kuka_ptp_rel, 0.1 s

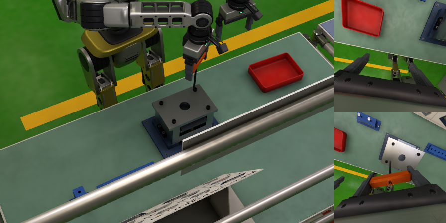R joints 124 8 -108 71 -55 90 30, 468 -9 1193, 0 0 -100, 47 -88 0, 89. L joints 125 56 -108 117 -68 91 -128, 370 221 1134, 0 0 -100, -11 -99 0, 110. Torso joints 476. Base. Camera 1295 -699 2374, -49 35 -80, 56 83 2

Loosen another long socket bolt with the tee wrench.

R: PTP_REL {A1 1.63, A2 -0.21, A3 -2.23, A4 0.92, A5 2.21, A6 -1.39, A7 8.26}
R: GRIP(79.4)
